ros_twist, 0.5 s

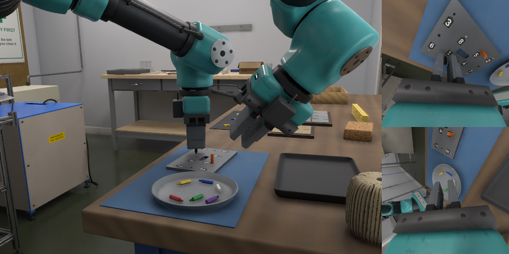R 707 -92 95, -13 67 -73, 57 -55 -61, 14. L 803 76 33, 0 0 -100, -76 -65 0, 13. Camera 249 -349 224, 77 60 -22, 62 -79 -2

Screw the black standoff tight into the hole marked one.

right_twist: {linear: {x: 0.000, y: 0.000, z: 0.000}, angular: {x: 0.00, y: 0.00, z: 0.00}}
right_gripper: {position: 0.014}
left_twist: {linear: {x: 0.000, y: 0.000, z: 0.000}, angular: {x: 0.00, y: 0.00, z: 2.01}}
left_gripper: {position: 0.013}
